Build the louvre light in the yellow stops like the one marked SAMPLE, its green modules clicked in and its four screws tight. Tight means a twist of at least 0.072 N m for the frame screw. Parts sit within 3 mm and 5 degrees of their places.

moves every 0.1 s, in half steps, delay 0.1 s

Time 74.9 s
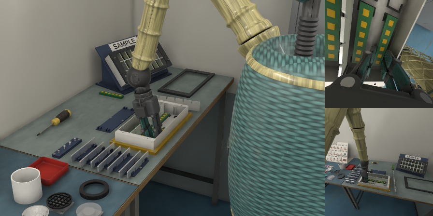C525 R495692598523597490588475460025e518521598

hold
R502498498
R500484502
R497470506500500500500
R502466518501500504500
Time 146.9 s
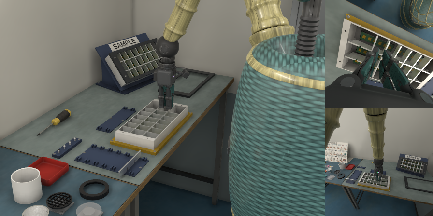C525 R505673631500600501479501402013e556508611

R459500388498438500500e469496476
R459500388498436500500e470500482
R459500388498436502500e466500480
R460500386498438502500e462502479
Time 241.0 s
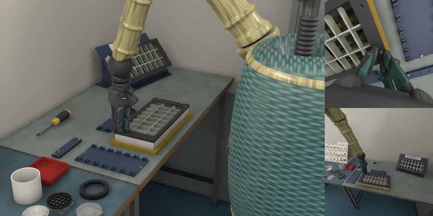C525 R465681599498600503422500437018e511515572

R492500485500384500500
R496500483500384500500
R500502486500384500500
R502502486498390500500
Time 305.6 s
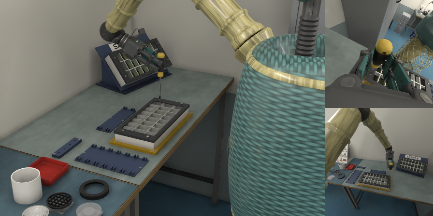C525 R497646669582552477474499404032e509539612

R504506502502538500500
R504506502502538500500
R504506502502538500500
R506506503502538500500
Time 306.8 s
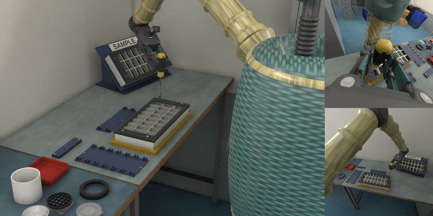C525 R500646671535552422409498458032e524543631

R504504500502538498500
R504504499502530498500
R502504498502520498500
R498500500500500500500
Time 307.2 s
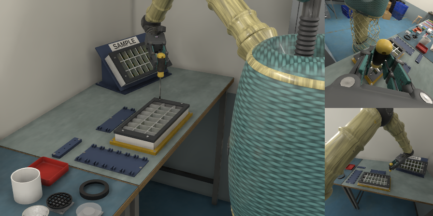C525 R501646672516552416402498480031e529542633

hold
hold
hold
hold
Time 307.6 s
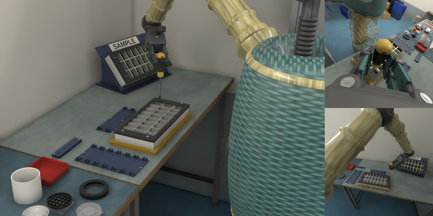C525 R500646672518551416402498479032e528542633

R500496498
R500480498
R500456498
R499428496502498500500
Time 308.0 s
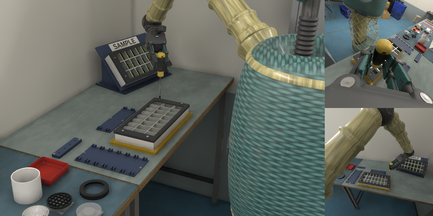C525 R501641672517552416402498479032e530539632

R489414495506492503500
R458434485519466508500
R424466476532442516500
R403492472536430521500e440470414
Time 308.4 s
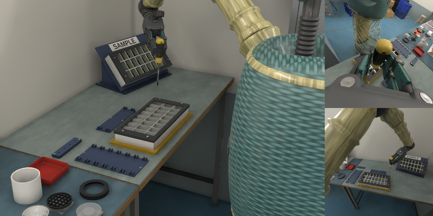C525 R492628669532564430410496456032e526530620

R403504472535430527500e446472415
R406512474532430532500e465468421
R406520476530430536500
R401526474525430539500
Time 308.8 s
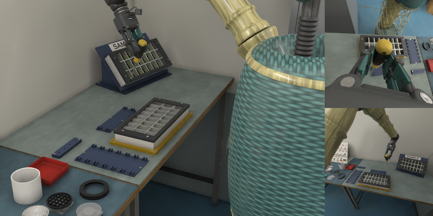C525 R471631664542586470447496415032e518524603

R399528471519430543500
R401532472512430546500
R403538472506430549500
R401542470498430548500
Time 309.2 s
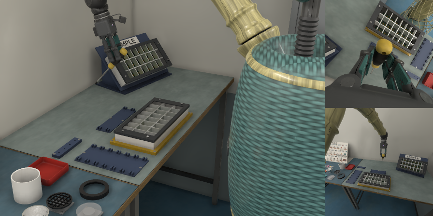C525 R451637658524597495493497400032e520519600

R399546467492432547500
R399550467486432547500
R401550468480430544500
R401548468475430541500
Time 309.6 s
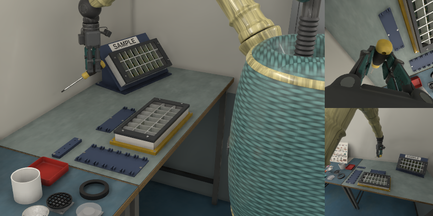C525 R429647651493600493546497411032e527528618

R403546468469432536500e507620620
R413548471468436532500e476620584
R421550474468442528500e446610542
R442564479477458521500e443596521
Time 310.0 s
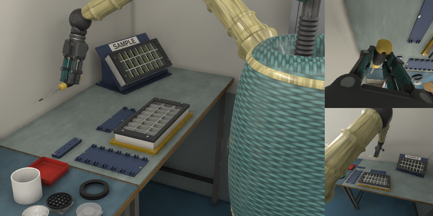C525 R408658644481591464585497447031e520553635

R471586488487480510500e458580515
R494582497493494505500
R502562500
R504536500
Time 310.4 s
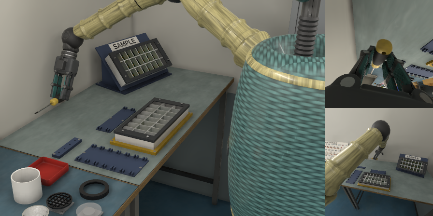C525 R402674643481586453592499460031e514566638

R502512498
hold
hold
R500502500
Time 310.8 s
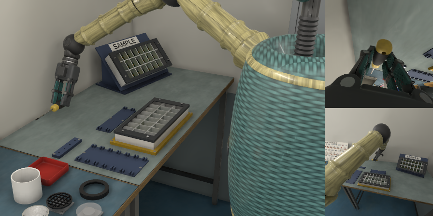C525 R402677642480586453592500460032e513567638

R500520500
R500540498
R502554498
R502554500
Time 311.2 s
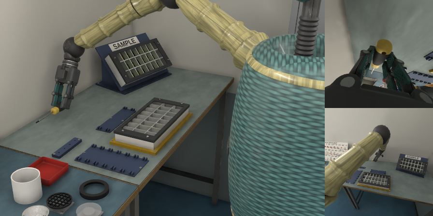C525 R402684642480586453592499460031e511572639

R500542498
R500528498
R500512498
R500502498
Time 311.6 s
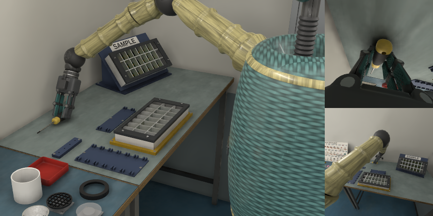C525 R402692642480586453592500460031e510576640

hold
hold
R500500500
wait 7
R500500500500500500518
hold
hold
hold
hold
hold
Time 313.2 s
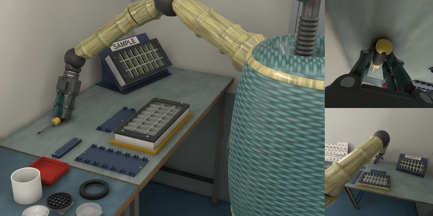C525 R402692643480586453592499460034e510576640

hold
hold
R500494498
R503478504
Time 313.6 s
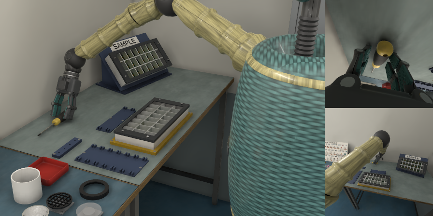C525 R402692643480586453592499460050e510576640

R507462511
R506446513
R505432511
R503414506
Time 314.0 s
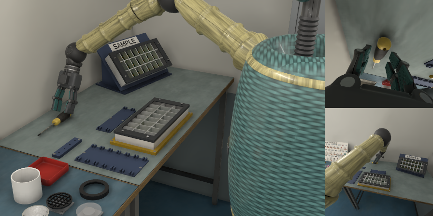C525 R403683645480586453592500460050e514570640

R504404500
R502404498
R500412498
R498432500
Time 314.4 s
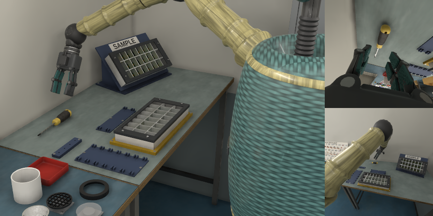C525 R404662646480586453592500460050e519559638

R498454500
R500478498
hold
hold
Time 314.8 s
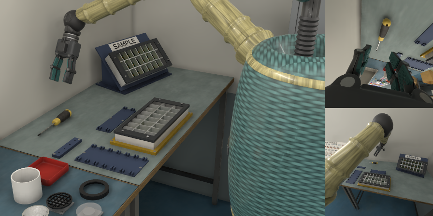C525 R404654646480586453592499460050e520557638

hold
hold
hold
hold
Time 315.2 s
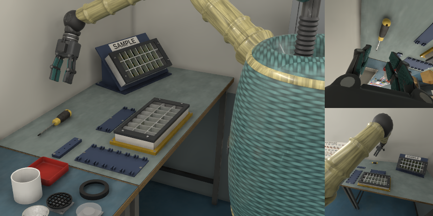C525 R404654646480586453592499460050e520557638

hold
hold
hold
hold
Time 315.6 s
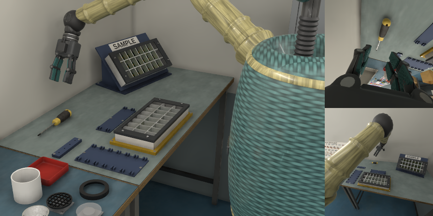C525 R404654646480586453592499460050e520557638

done
